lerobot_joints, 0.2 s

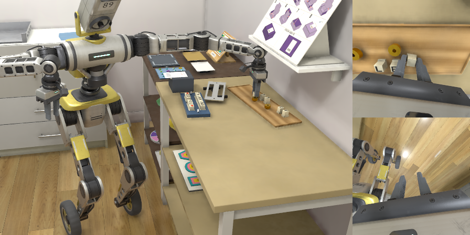R joints 114 77 -102 136 -73 101 -148, 270 -282 103, -12 -6 -99, 47 -88 0, 30. L joints 93 75 -99 43 -85 87 33, 380 675 30, 0 0 -100, -91 42 0, 26. Torso joints 298. Base. Camera 1723 -636 792, -76 48 -44, 53 85 1
{"right_j1.pos": 114.2, "right_j2.pos": 76.6, "right_j3.pos": -101.7, "right_j4.pos": 136.2, "right_j5.pos": -73.5, "right_j6.pos": 100.6, "right_j7.pos": -148.3, "right_grip.pos": 27, "left_j1.pos": 93.2, "left_j2.pos": 74.7, "left_j3.pos": -99.1, "left_j4.pos": 42.7, "left_j5.pos": -85.2, "left_j6.pos": 86.5, "left_j7.pos": 33.0, "left_grip.pos": 24, "t1.pos": 298.1, "forward.pos": 0.0, "left.pos": 0.0, "turn_left.pos": 0.0}

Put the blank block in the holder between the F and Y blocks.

{"right_j1.pos": 114.2, "right_j2.pos": 76.6, "right_j3.pos": -101.7, "right_j4.pos": 136.2, "right_j5.pos": -73.5, "right_j6.pos": 100.6, "right_j7.pos": -148.3, "right_grip.pos": 27, "left_j1.pos": 93.2, "left_j2.pos": 74.6, "left_j3.pos": -99.1, "left_j4.pos": 42.6, "left_j5.pos": -85.2, "left_j6.pos": 86.6, "left_j7.pos": 33.0, "left_grip.pos": 9, "t1.pos": 298.1, "forward.pos": 0.0, "left.pos": 0.0, "turn_left.pos": 0.0}
